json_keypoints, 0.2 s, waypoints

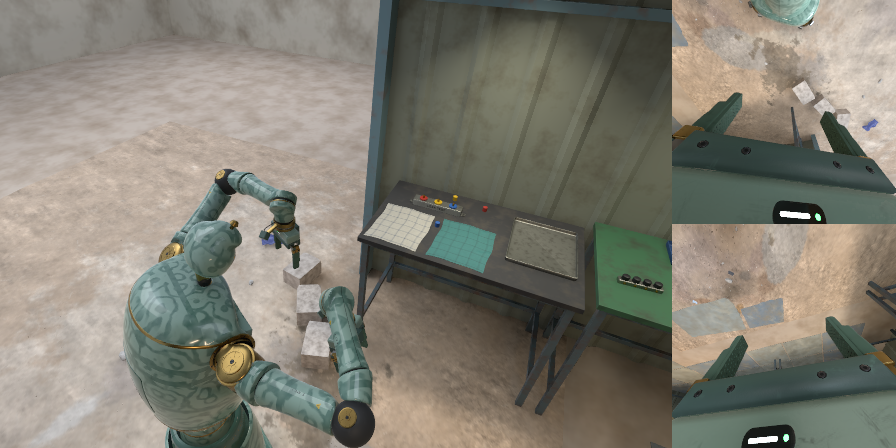R 383 -328 233, 13 -27 -96, 91 41 1, 110. L 403 80 314, 0 0 -100, 0 100 0, 110. Base. Camera -61 -832 1206, 47 65 -60, 82 -58 2
{"right": {"points": [367.4, -295.9, 347.6, 323.2, -354.4, 232.4, 441.9, -301.4, 233.4]}, "left": {"points": [403.0, 80.1, 434.1, 403.2, 145.0, 314.0, 403.1, 15.0, 314.1]}, "base": [0.0, 0.0, 0.000]}

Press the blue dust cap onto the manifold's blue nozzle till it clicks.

{"right": {"points": [368.1, -295.8, 347.2, 323.9, -354.3, 232.1, 442.6, -301.4, 233.0]}, "left": {"points": [403.8, 80.2, 433.7, 403.8, 145.1, 313.7, 403.8, 15.1, 313.8]}, "base": [25.0, -30.1, -0.004]}
